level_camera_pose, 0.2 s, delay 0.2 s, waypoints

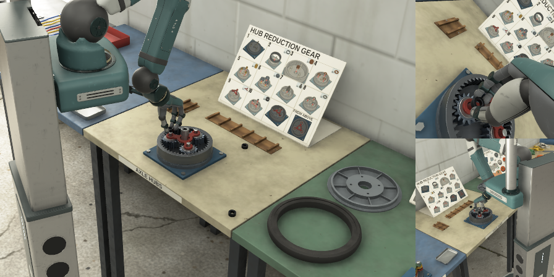R -84 984 1609, 0 100 -1, 68 1 74, 14, tips 15 31 124, 24 60 126, 6 60 124. Base. Camera 1084, 2 54 84, 100 -3 0
R479746652500600499568501574014t500500500i500500500m500500500 B500500500

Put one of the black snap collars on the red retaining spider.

R479746652500600499568500573001t502510498i499494499m500497499
